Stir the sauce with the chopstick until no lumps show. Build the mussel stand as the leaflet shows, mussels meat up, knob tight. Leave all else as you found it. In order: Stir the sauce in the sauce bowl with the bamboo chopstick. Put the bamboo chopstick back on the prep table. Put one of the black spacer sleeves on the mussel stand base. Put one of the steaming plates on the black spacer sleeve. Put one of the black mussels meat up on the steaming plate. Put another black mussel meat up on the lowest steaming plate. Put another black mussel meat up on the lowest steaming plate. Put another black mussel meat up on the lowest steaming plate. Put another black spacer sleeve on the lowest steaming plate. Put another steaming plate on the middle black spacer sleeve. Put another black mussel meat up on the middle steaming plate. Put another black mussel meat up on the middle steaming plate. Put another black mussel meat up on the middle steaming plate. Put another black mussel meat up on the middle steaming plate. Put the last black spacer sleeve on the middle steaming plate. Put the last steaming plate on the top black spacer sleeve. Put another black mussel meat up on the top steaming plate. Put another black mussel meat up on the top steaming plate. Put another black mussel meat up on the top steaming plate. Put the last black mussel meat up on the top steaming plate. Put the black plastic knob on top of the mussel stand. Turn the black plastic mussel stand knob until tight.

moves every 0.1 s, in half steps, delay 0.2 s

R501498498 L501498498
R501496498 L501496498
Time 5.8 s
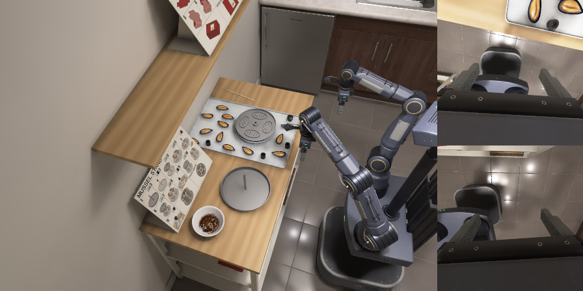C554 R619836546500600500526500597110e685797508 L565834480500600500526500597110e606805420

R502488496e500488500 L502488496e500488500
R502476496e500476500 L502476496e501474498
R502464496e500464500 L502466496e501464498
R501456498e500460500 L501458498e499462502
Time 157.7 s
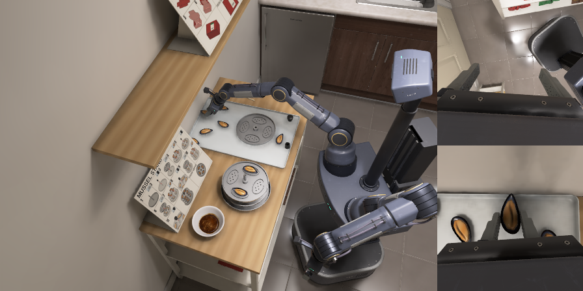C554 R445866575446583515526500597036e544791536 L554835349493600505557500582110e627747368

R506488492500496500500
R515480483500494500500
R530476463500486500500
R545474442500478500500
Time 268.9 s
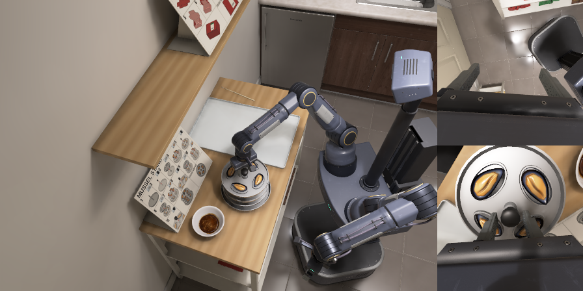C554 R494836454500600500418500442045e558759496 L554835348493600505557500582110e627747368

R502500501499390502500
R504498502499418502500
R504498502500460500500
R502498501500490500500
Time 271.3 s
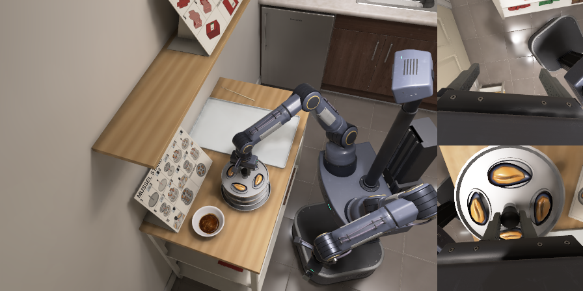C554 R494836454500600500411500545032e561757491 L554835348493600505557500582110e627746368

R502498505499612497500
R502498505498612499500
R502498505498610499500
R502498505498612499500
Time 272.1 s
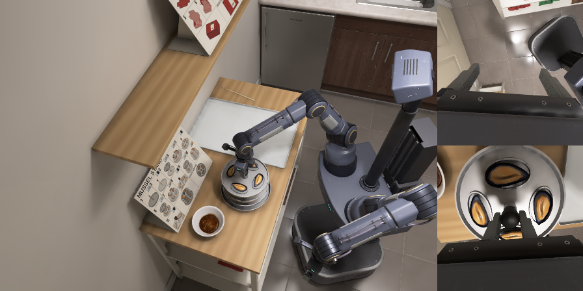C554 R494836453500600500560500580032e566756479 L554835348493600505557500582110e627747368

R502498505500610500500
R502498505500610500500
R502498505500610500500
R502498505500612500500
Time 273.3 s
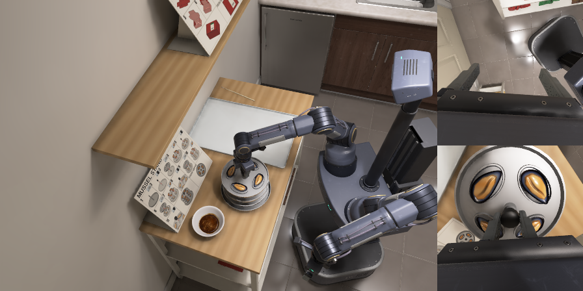C554 R494836454500600500543500410032e571759462 L553835348493600505557500582110e627747368

hold
hold
hold
hold
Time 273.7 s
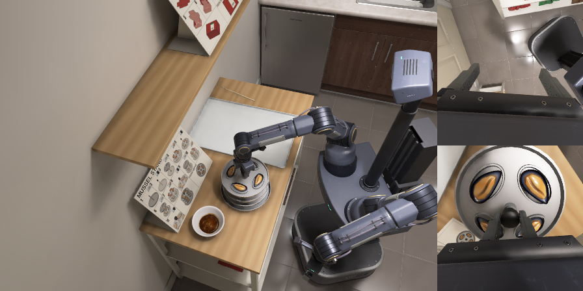C554 R494836454500600500543500410039e571759462 L554835348493600505557500582110e627747368

hold
R500500500500492500500e496506494
R502500501500454500500
R502500501500414500500
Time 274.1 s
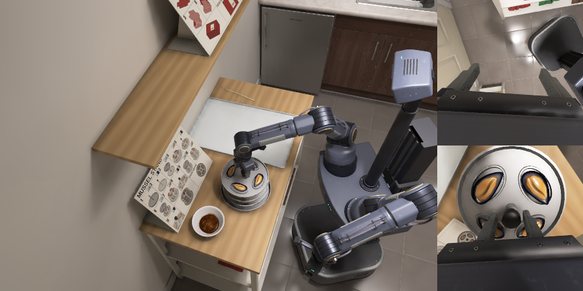C554 R494836454500600500545500411045e571759462 L554835348493600505557500582110e627747368

R501498503500396500500
R501498503500392500500
R504498502500390500500
R504498502500388500500
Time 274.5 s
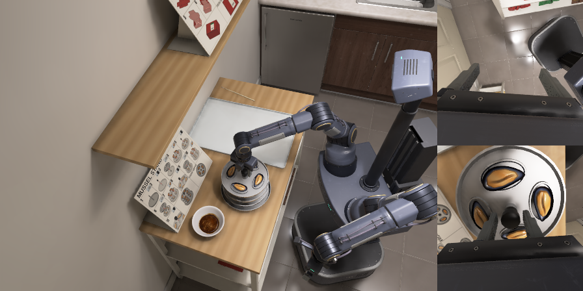C554 R494836454500600500593500462045e569757468 L554835348493600505557500582110e627747368

R501498503500390500500
R501498503500392500500
R502498501500390500500
R502498501498390499500
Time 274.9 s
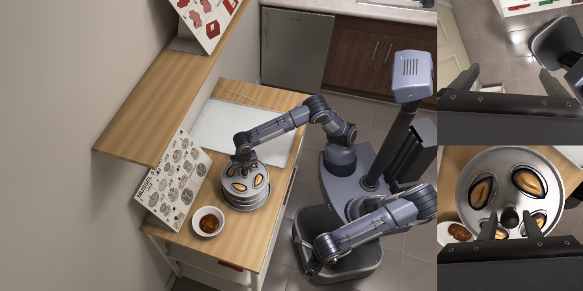C554 R494836454500600500594500534045e568756474 L554835348493600505557500582110e627747368

R501498503498390499500
R501500503500392500500
R502498501499392502500
R502498501499390502500
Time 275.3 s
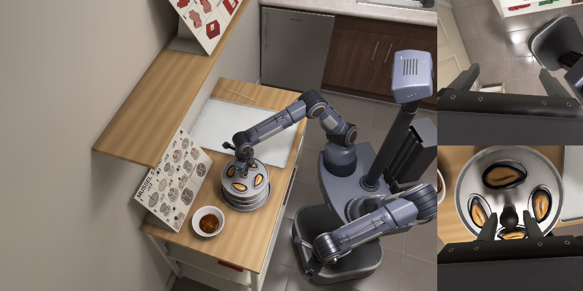C554 R494836454500600500529500596045e564756482 L554835348493600505557500582110e627747368

R504500502500390500500
R504500502500392500500e490504515
R502498501500392500500
R502498501500390500500
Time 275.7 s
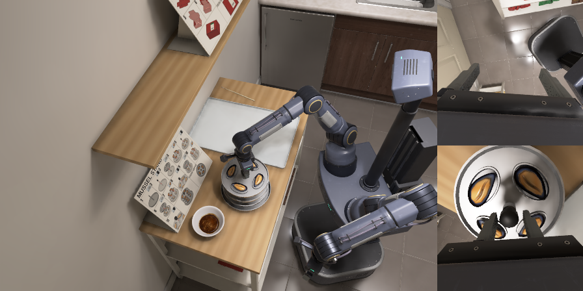C554 R494836454500600500450500587045e563756487 L554835348493600505557500582110e627747368

R501498503500392500500
R501498503499392502500
R502498501499390502500
R504500502500392500500
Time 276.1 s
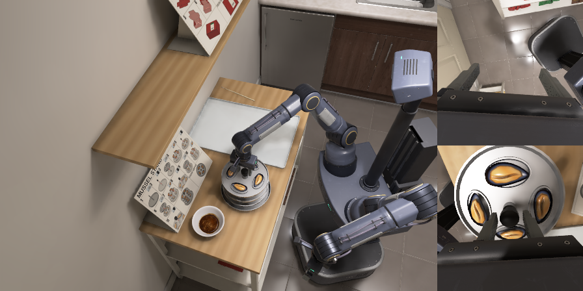C554 R494836454500600500402500521045e560758492 L554835348493600505557500582110e627747368

R504500502500392500500
R502500501500390500500
R502498501499390502500
R502498501499390502500
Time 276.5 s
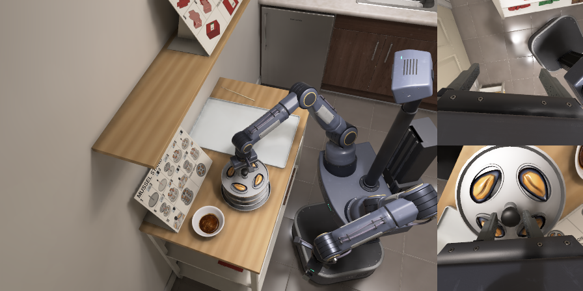C554 R494836454501600500418500443045e558759497 L554835348493600505557500582110e627747368

R501498503500392500500
R501500503502400501500
R502500501500436500500
R504498502500478500500
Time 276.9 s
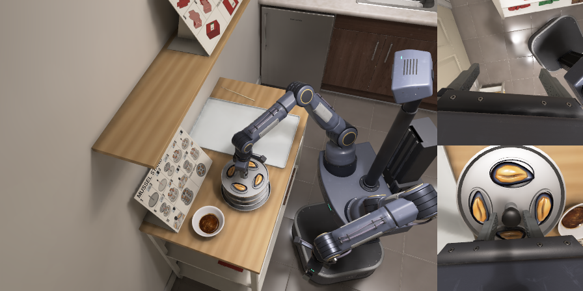C554 R494836454500600500476500403045e556761500 L554835348493600505557500582110e627747368

R502498501
R502498501499500502460
R502498501500500500460
R502498501500500500460
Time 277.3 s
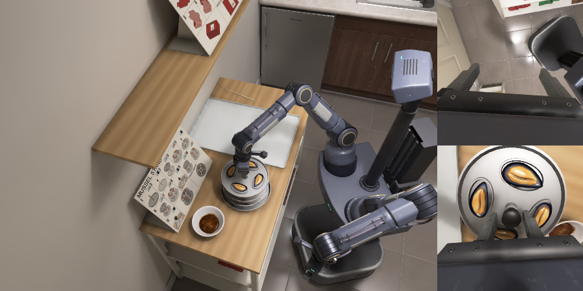C554 R494836454500600500495500400045e555762501 L554835348493600505557500582110e627747368

R502500501
hold
R502498505500502500467
R502498505500508500500
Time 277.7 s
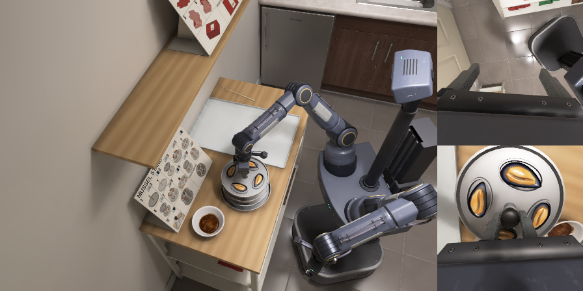C554 R494836453500600500495500400033e555762501 L554835348493600505557500582110e627747368

R502498505500546500500
R502498505500588500500
R502498505500608500500
R502498505500610500500
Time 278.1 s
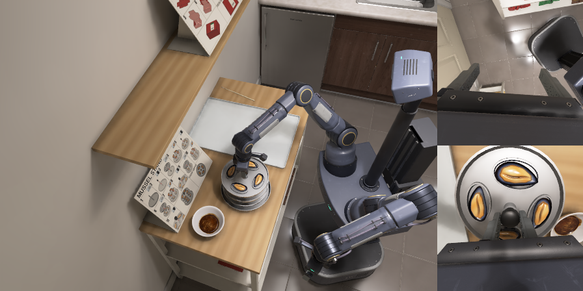C554 R494836453500600500463500407032e556761500 L554835348493600505557500582110e627747368

R502498505500610500500
R502498505500612500500
R502498505498612499500e513490475
R502498505498612499500
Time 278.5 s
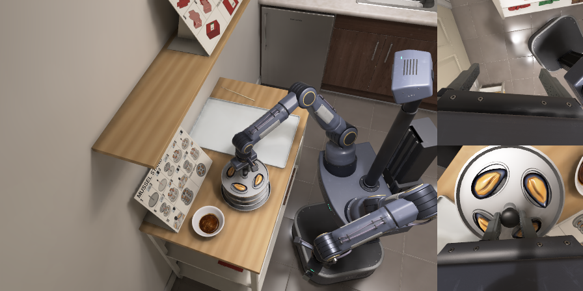C554 R494836454500600500411500454032e558759497 L554835348493600505557500582110e627747368

R502498505500614500500
R502498505501612498500
R502498505501612498500
R502498505501614498500
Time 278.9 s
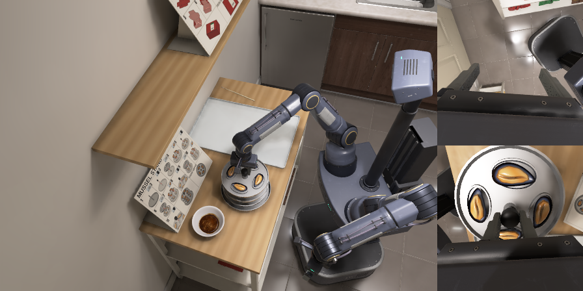C554 R494836454500600500406500534032e561757492 L554835348493600505557500582110e627747368

R502498505498614499500
R502498505498610499500
R502498505498612499500
R502498505498614499500
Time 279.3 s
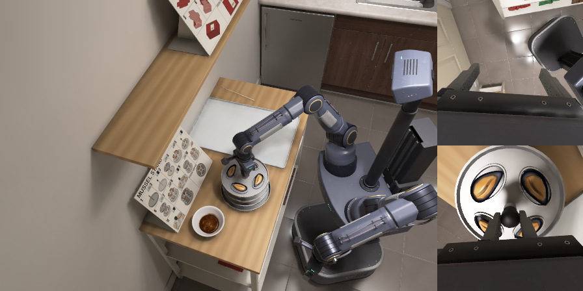C554 R494836454500600500462500592032e563756487 L554835348493600505557500582110e627747368

R502498505498610499500
R502498505498612499500
R502498505498612499500
R502498505498612499500e511502465
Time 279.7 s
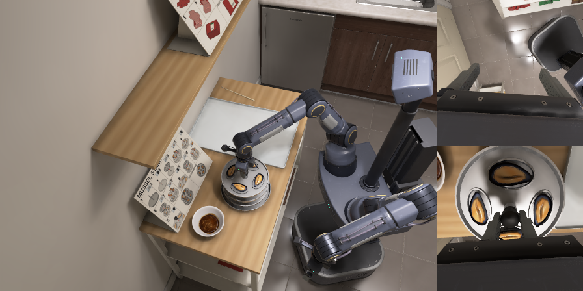C554 R494836454500600500551500586032e565756480 L554835348493600505557500582110e627747368

R502498505500612500500
R502498505500612500500
R502498505500610500500
R502498505500612500500
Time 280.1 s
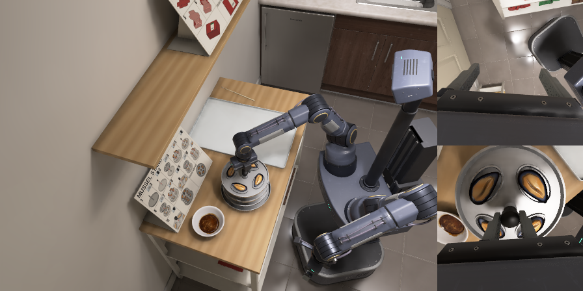C554 R494836454500600500598500520032e568756473 L554835348493600505557500582110e627747368

R502498505500610500500
R502498505500610500500
R502498505500612500500
R502498505500606500500
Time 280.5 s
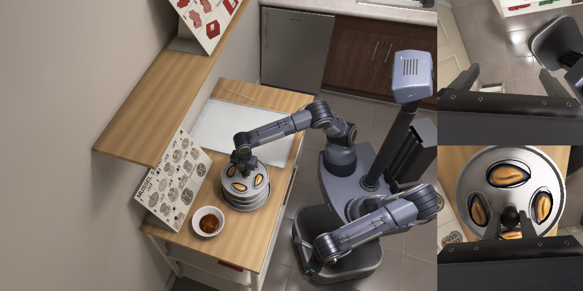C554 R494836454500600500587500451032e569757468 L554835348493600505557500582110e627747368

R502498505501566498500
hold
R502498505500504500500
hold
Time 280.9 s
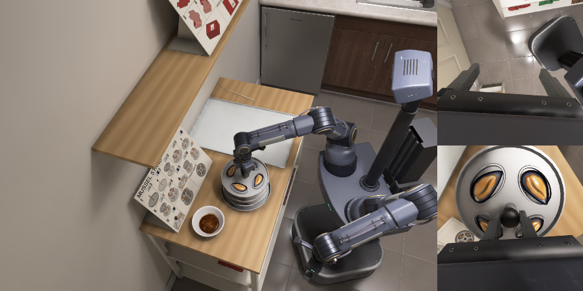C554 R494836454500600500544500410032e570759462 L554835348493600505557500582110e627747368

hold
R502498505500502500513
hold
hold
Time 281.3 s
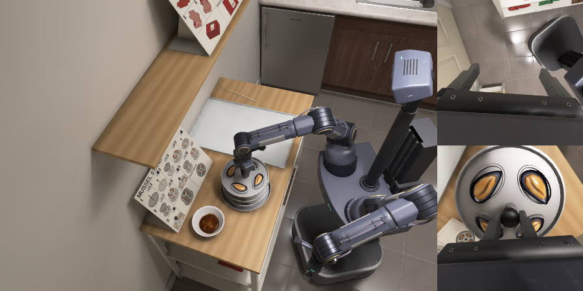C554 R494836454500600500543500410032e571759462 L554835348493600505557500582110e627747368

hold
R503498504
hold
R502498501500492500500
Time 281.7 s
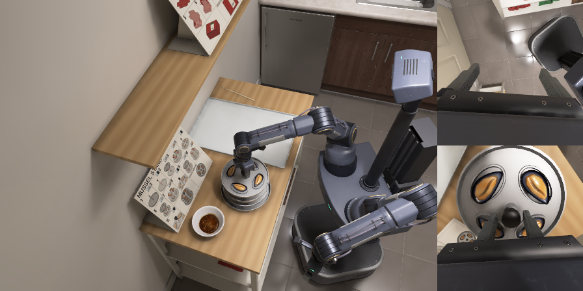C554 R494836454500600500543500410045e571759462 L554835348493600505557500582110e627747368

R502498501500454500500
R502498501500412500500
R501498503500394500500
R501500503500390500500
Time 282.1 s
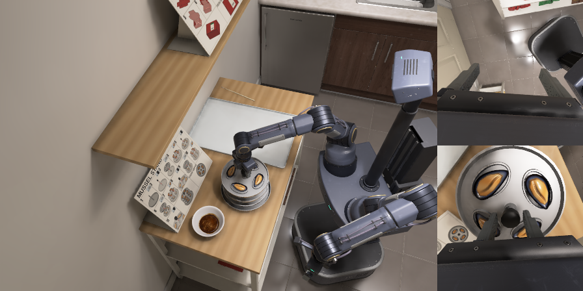C554 R494836454500600500571500429045e570758465 L554835348493600505557500582110e627747368

R503498504499390502500
R504498502500392500500
R502498501500390500500
R501498503500390500500e489498526
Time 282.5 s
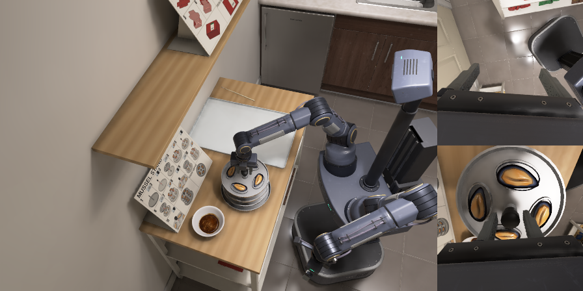C554 R495836454500600500600500504045e568756472 L554835348493600505557500582110e627747368

R501500503500392500500
R502500501500388500500
R502498501498390499500
R504498502500390500500
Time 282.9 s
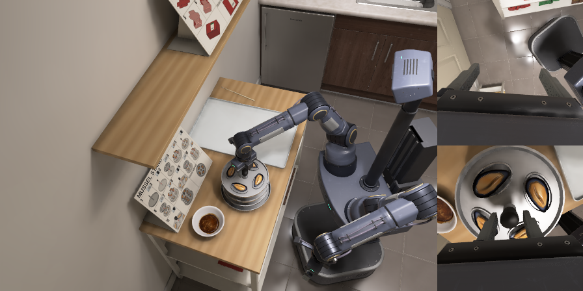C554 R494836454500600500564500577045e566756479 L554835348493600505557500582110e627747368

R503498504500392500500
R502498501500390500500
R502500501500390500500
R502498501500388500500
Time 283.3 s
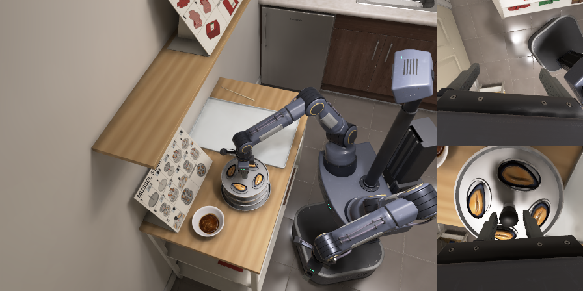C554 R494836454500600500497500600045e564756484 L554835348493600505557500582110e627747368

R501498503500390500500
R501498503499390502500
R504498502499390502500
R504500502500390500500
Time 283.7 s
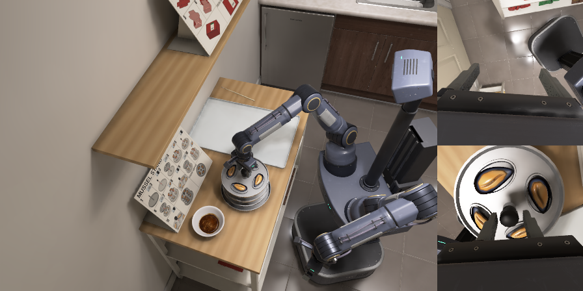C554 R494836454500600500417500556045e561757491 L554835348493600505557500582110e627747368

R502500501500392500500
R502500501500390500500e489508513
R502498501500390500500
R502498501500392500500
